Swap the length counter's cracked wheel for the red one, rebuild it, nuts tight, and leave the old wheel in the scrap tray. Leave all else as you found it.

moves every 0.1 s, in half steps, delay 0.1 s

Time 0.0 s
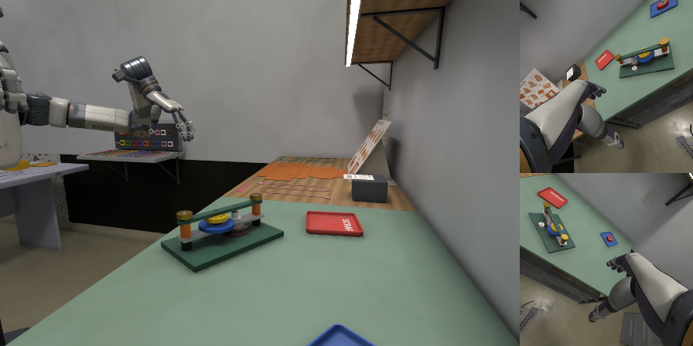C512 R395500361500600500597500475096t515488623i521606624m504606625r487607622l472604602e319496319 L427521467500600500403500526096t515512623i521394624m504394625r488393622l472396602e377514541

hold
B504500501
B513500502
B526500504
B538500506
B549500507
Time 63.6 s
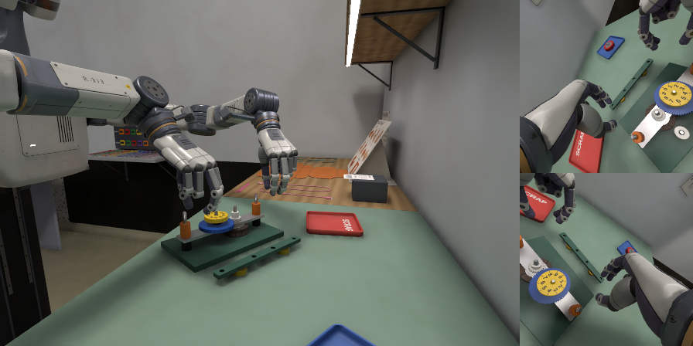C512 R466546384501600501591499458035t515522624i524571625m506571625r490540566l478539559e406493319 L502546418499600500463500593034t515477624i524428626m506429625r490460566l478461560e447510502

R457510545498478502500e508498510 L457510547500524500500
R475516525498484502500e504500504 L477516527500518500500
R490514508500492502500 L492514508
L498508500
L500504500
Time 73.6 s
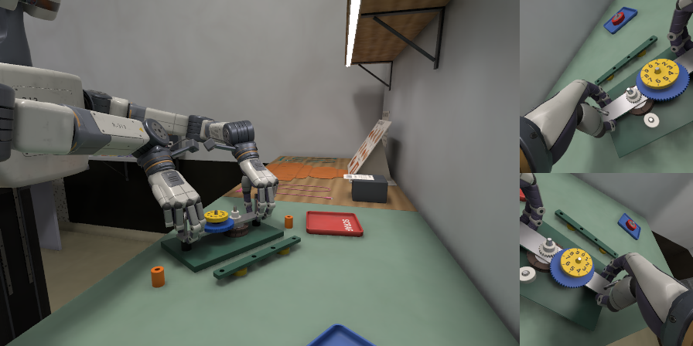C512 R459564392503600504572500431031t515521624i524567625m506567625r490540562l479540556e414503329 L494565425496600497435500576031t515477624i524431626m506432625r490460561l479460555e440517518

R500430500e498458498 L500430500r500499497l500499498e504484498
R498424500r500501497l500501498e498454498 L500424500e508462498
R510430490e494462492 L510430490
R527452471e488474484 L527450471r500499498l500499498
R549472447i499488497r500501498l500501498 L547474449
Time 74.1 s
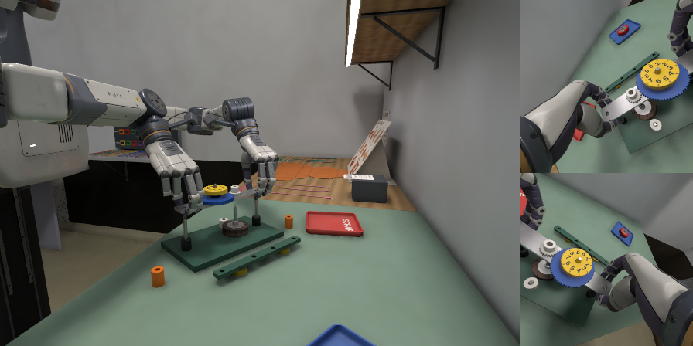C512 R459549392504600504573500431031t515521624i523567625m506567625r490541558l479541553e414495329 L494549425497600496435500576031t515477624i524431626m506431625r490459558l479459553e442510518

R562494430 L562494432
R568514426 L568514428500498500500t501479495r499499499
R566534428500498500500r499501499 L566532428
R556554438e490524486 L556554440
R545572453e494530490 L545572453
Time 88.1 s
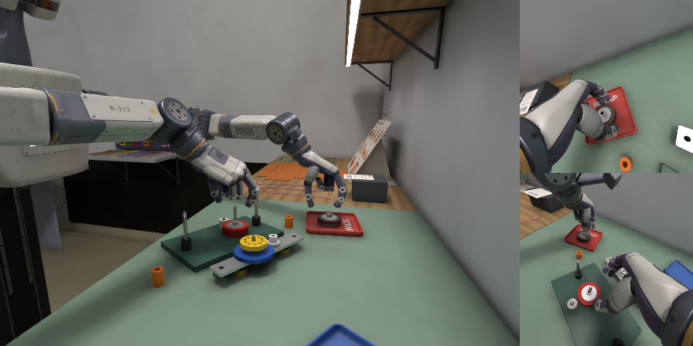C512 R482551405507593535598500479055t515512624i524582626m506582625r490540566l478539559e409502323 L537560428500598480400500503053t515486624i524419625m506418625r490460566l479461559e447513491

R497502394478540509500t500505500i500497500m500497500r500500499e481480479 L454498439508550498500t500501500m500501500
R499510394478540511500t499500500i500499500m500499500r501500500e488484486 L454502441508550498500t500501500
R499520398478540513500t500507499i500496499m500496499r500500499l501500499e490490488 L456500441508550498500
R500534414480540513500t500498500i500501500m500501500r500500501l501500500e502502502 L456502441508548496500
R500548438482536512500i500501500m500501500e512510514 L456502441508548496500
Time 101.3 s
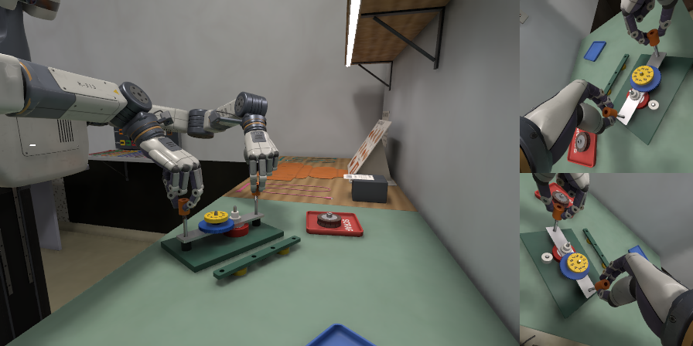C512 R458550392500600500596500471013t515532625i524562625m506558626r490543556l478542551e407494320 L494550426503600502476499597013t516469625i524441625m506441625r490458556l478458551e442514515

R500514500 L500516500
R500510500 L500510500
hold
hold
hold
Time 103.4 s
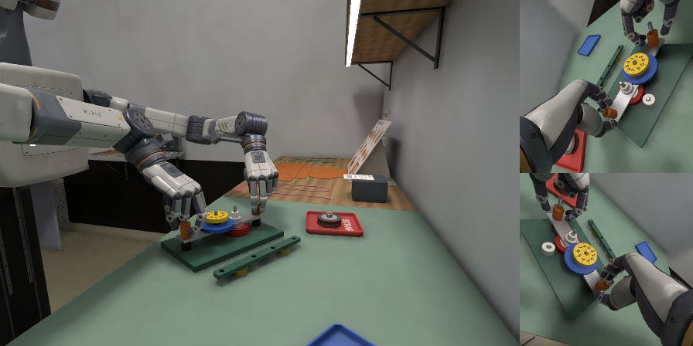C512 R458561392500600500596500471033t515523624i524571625m506570625r490542558l478540553e408499320 L494561426503600502476499597034t515478625i524430626m506430626r490459559l478459553e441519515

R500496500l501499503 L500494500r500500504
R500488500t500501500r500500502 L500488500r500500502l500500502
R500476500r500500502l501499503 L500476500r500500502
R500464500r500500502 L500466500r500500502
R500452500r500500502 L500454500l501500502
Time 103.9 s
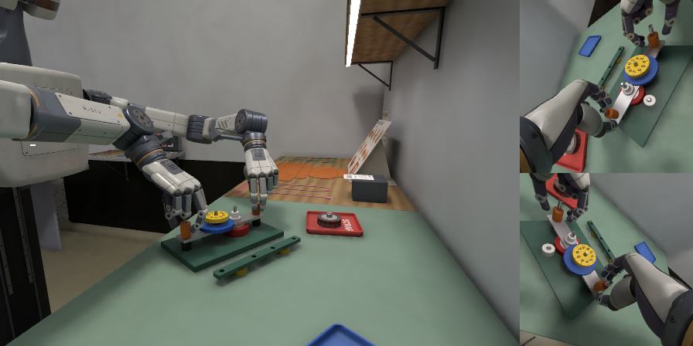C512 R458559392500600500596500471035t515522625i524572625m506572626r490541564l479539558e407498320 L494559426503600502476499597035t515478625i524428626m506428625r490460565l478460557e441518515

R500448500l500500501 L500448500
R512448488500504500500t500499500r500499501e494468496 L512448488500496500500
R533458467502514500500 L531458467498484502500
R556476444504524498500 L550476443498476504500
R572498430504528500500 L566498424498472506500
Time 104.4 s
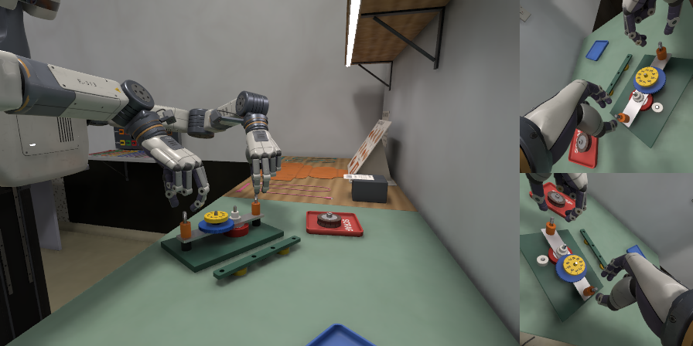C512 R460547389500600500595500468035t515522625i524572625m506572626r490540566l478539560e406492319 L497547424503600501472499596035t515478625i524428626m506428625r490460566l479460559e444513511

R574522424502528500500 L570522420498470506500
R572542428502528498500e500520498 L568544426498468504500e511498402
R558562440502530496500e504528502 L558562438496470502500
R543578459502528496500e512538510 L543578455496470502500
R525582475502526498500 L525582473496472502500
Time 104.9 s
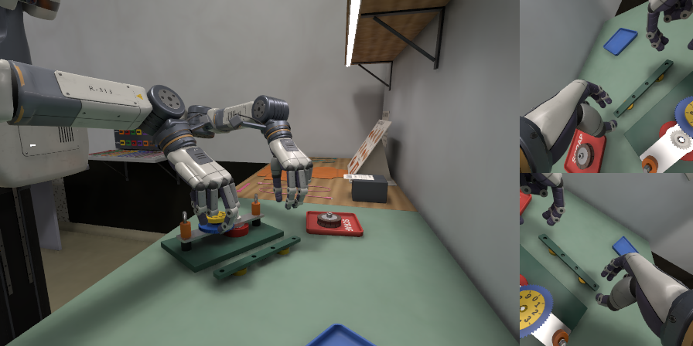C512 R478553372502600503584500445035t515522625i524572625m506572626r490540566l478539560e405496318 L513553406497600499449499586035t515478625i524428626m506428625r490460566l479460559e448511487

R512566490502522498500 L512570490498476500500
R504542498500516498500 L504544500498482500500
R498520502500508498500 L498522500
R498508500 L500508500
hold
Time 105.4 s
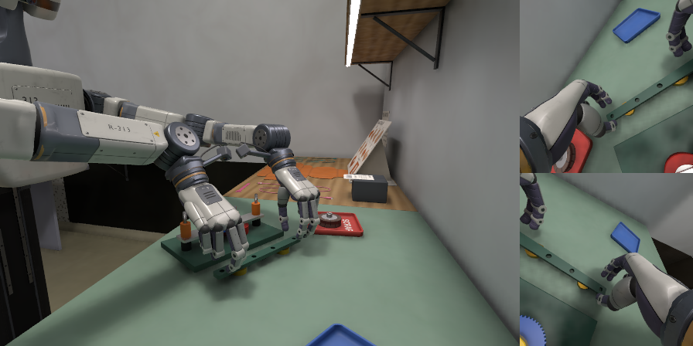C512 R482567369503600504573500432035t515522625i524572625m506572626r490540566l478539560e408504321 L516567402496600497434500575035t515478625i524428626m506428625r490460566l479460559e447517482

hold
hold
hold
R500512500 L498512500
R500522500t500506500i500495500m500494500 L498524500t500494500i499506500m500505500
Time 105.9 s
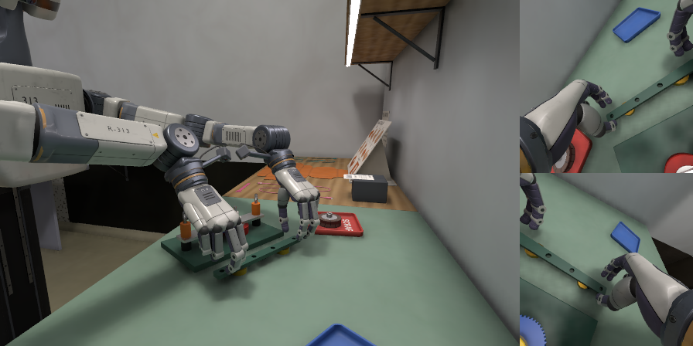C512 R481568368504600504573500432035t515522625i524572625m506572626r490540566l478539560e408504321 L516568402496600497434500575035t515478625i524428626m506428625r490460566l479460559e447518482

R500528500 L500528500
R500520500t500506500i500495500m501494500 L500522500t499494500i500506500m500505500
R500512500t500506500i500495500m501494500 Lt499494500i500506500m500505500
Rt500505500i500495500m500494500 Lt500495500i500506500m500505500
Rt500505500i500494500m500494500 L500500500t500494500i500506500m500505500
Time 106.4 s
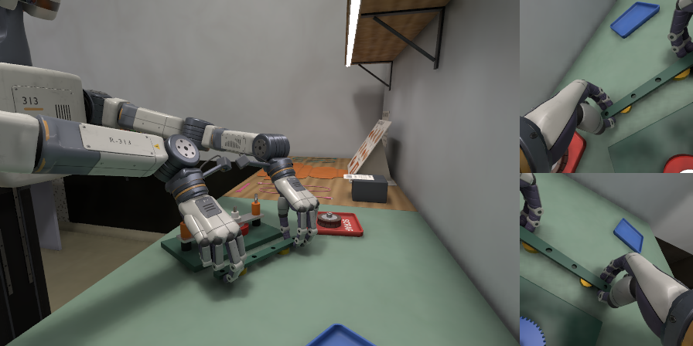C512 R481573368504600504573500432020t515529625i524565626m507563626r490540566l478539560e408507321 L516573402496600497434500575020t515470625i524436626m506435626r490460566l479460559e446520481

Rt500501500i500494500m500499500 Lt500499500i500501500m500506500
Rt500504499i500498500m500497499 Lt500497499i500503499m500501499
Rt501511497i499497499m500495498r500500499l501500499 Lt501491497i499505498m500502498r500500499
R500496500t501516495i499495498m499493497r500500497l501500497 L500496500t501484496i499507498m500504498r500500497l500500498
R500484500t502517494i499493497m499492496e500484498 L500484500t502482494i498509497m500507497
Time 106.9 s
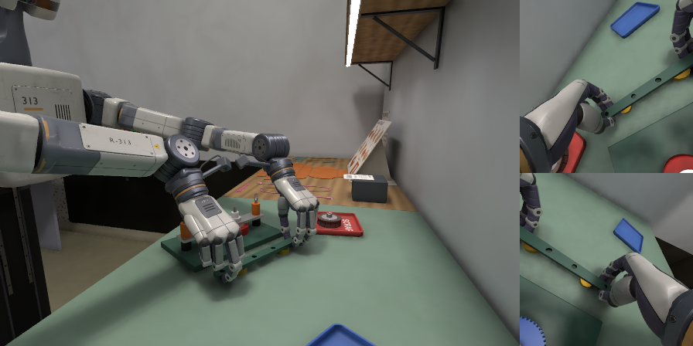C512 R481573368504600504573500432016t515530625i524562626m507561626r490540565l479539559e408507321 L516573402496600497434500575017t515469625i524438626m506438625r490460566l479460559e446520481

R498460502t501517495i499492497m499491496r500500497 L500460502r500500497l501500497
R494434504r500500497l501501497 L496432504t501484495i498510497r500500497
R484414516 L486414514i499510497l501500498e509456536
R471404531r500500497 L471404531r500500497l500500498
R455414549r500501497l500500498e504456506 L455416549
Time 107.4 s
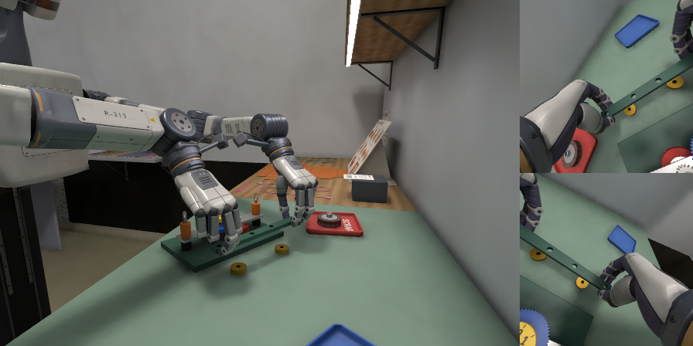C512 R479559370504600504573500432015t515531625i524562625m506561626r490540561l479540555e408501320 L514559404496600497434500575015t515468625i524438626m506438625r490460561l479460555e447515485

R440436566e512464518 L440436566500502500500r500500497l500500498
R432460576r500501497l500500498e521476529 L432460576
R428482578500502502500e525490533 L430480578r500499497l500499498
R440498566e525498535 L440498566
R455510547r500501499l500501499 L455512547
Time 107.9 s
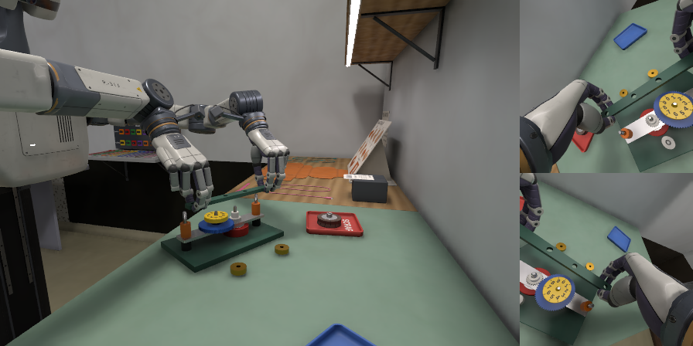C512 R464546388504600504573500431015t515531625i524562625m506561626r490541557l479540552e411493325 L499546421497600497435501576015t515468625i524438626m506438625r490459558l479460553e445509509

R477516525 L475518525r500499499l500499499
R490514510 L490516508500502502500
R498510502m500492497r499501499l500501499 L498510502
R500506500 L500506500t502484495r499498499
hold
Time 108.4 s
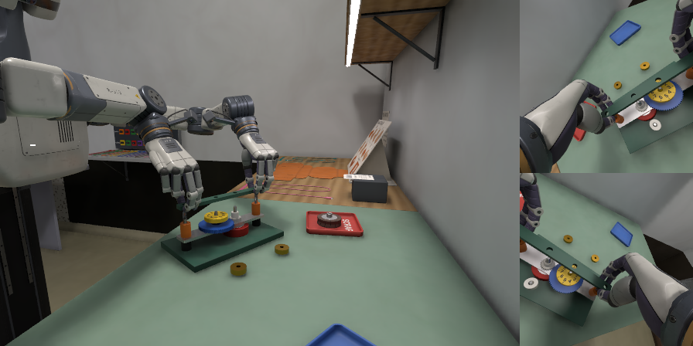C512 R459549392503600504573500431015t515531625i524562625m507561626r490543556l478541551e414495329 L494549426496600497435500576015t515468625i524438626m506438625r490458556l478458551e441511518

hold
hold
R500504500 L498504500
R498508500498500498500 L498508502498500498500
R498512502 L498514502
R500516502 L498516502
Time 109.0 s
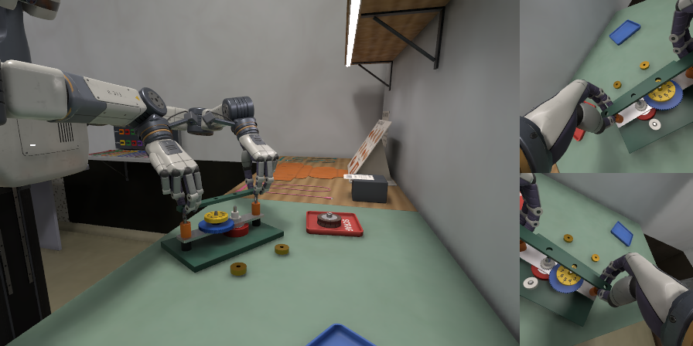C512 R459550392504600504573500431015t515531625i524562625m507561626r489543556l478542551e414495329 L494550426496600496435501576015t515468625i524438626m506438625r490457556l478458551e441512519

R500522500 L500520500
R500522498 L500522500
R500520500 L500520500
R500516500 L500516500
L500510500
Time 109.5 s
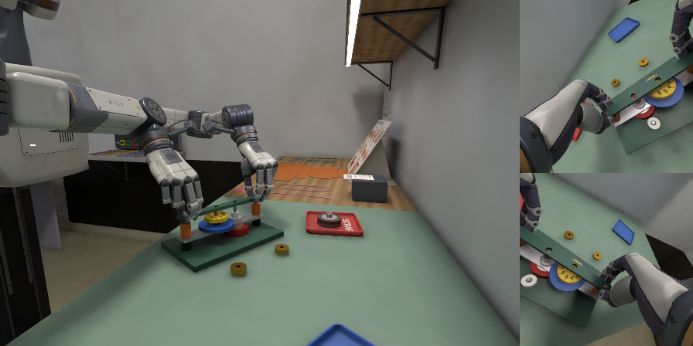C512 R459555392504600503573499431015t515531625i524562625m507561626r489543556l478542551e414498329 L494555426497600496435501576015t515468625i524438626m506439625r490457556l478458551e441514519

hold
hold
hold
hold
hold
R500504500 L500502500
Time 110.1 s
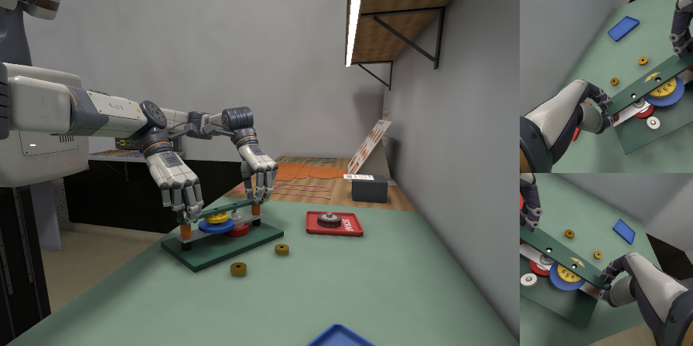C512 R459556392504600503573499431015t515531625i524562625m507561626r489543556l478542551e414499329 L494556426497600496435501576015t515468625i524438626m506439625r490457556l478458551e440515519

R500508500 L500506500
R500508500 L500508500
Rt501512496i499494498m499494497 Lt501488497i499507498m500505498
Rt500504499i500498499m500498499 Lt500496499i499502499m500502499
Rt500499500i500501500m500501500 Lt500501500i500499500m500499500
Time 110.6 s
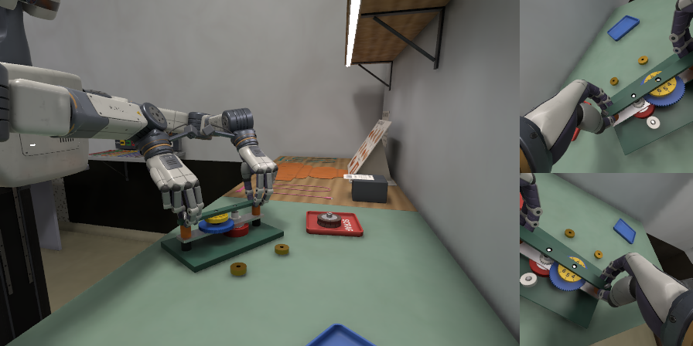C512 R459557392504600503573499431016t515531625i524562625m506561626r489543556l478542551e414499329 L494557426497600496435501576016t515469625i524438626m507439625r490457556l478458551e440515519

Rt500497500i500503500m500503500 L500500500t500503500i500497500m500497500
Rt500495500i500505500m500505500 Lt500505500i500495500m500495500
Rt500490500i500511500m500512500r500500503l500499503 L500500500500498500500t500510499i500489499m500489500r500502504l500501502
Rt500493500i500508500m500509500r500499504 Lt500508499i500492499m500492500r500501503l501502505
Rt500496500i500504500r500498507l501498506 Lt500504500i500496500r500502507l500501504
Rm500500499r500499504l501499503 Lr500500504
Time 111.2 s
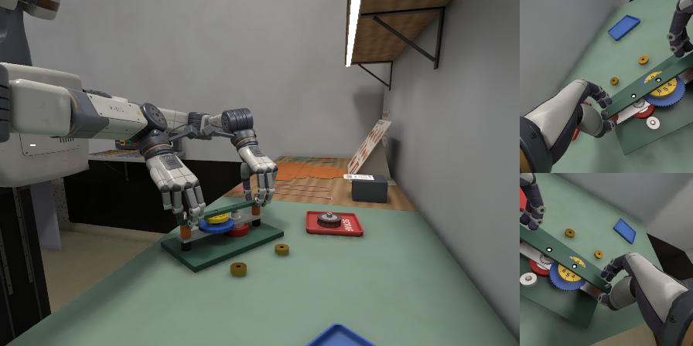C512 R459557392504600503573499431035t515522625i524572625m507572626r490542558l478541553e414500329 L494557426497600496434501576035t515478624i524428625m507429625r490458558l478460553e440515519

R500494500t500501500r500501504 L500494500r500500504l500500502
R500484500r500500502l500500502 L500484500r500500502
R500468500r500500502l500500503 L500468500r500500502
R500452500l500500502e498470498 L500454500r500500502l500500502
R516448492500492500500t500496499i500504500m500504500r500500502l501500502e492464490 L508450486500508500500t500503500i499497500m500497500r500500502
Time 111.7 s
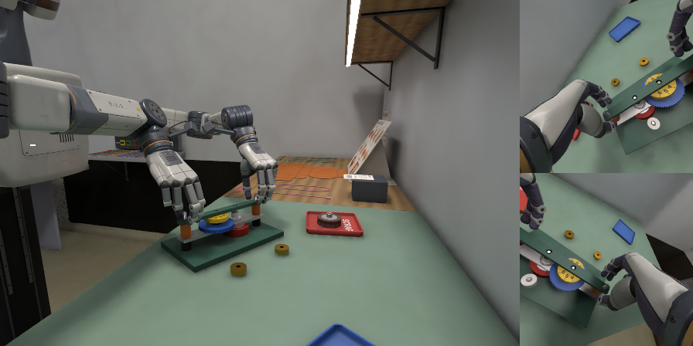C512 R459554392504600503573499431035t515522625i524572625m507572625r490541564l478539558e414498329 L494554426497600496434501576036t515479625i524428626m507428625r490459564l478460557e441514519

R541458477498480502500 L521458457502520500500l501500501
R569478458498470502500t500497500r500499501 L536476427502530498500r500501501l501500501
R587500446498466502500 L547500405504534498500i500499500
R592524441498466502500 L551524403504536498500l500501501
R589548448498464500500e485520480 L547546409502536496500
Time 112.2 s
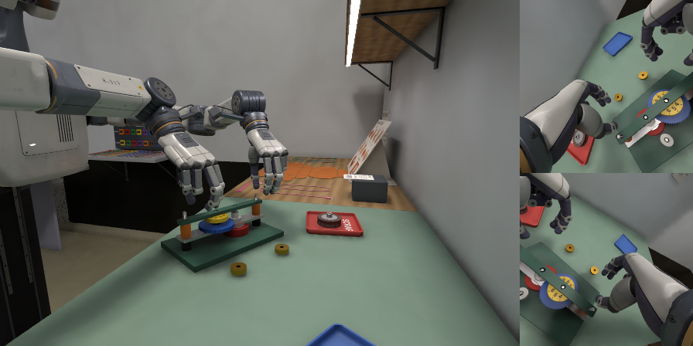C512 R471546386502600502584500445042t515518624i524576625m507575625r490541566l479539559e410493324 L500546413497600498449500586042t515481625i523425626m507425625r490460566l479460559e446511504

R573572458498464500500 L538570427500536496500
R549588471498466500500 L527588449500534496500
R528586483498468500500 L515588472500532496500l501500500
R512572494498472500500 L508570488500528496500
R504546498498480500500 L502544496500520496500
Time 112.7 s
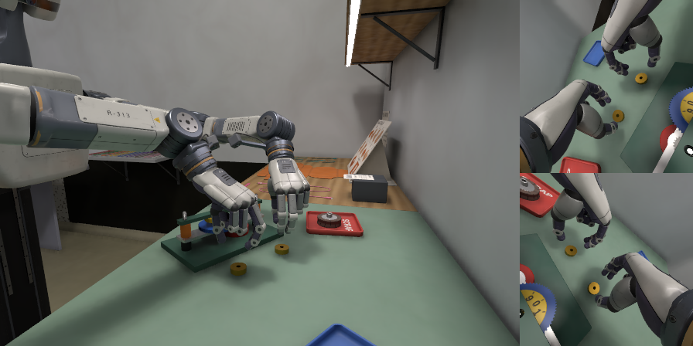C512 R487563376500600501596500473042t515518624i524576625m507576625r490540566l479539559e408501320 L509564396498600499478500598042t515481625i523425626m507425625r490460566l478461560e446517475

R500524500 L500520500
R500508500500496498500 L500510502
L502502502502500500500
hold
hold
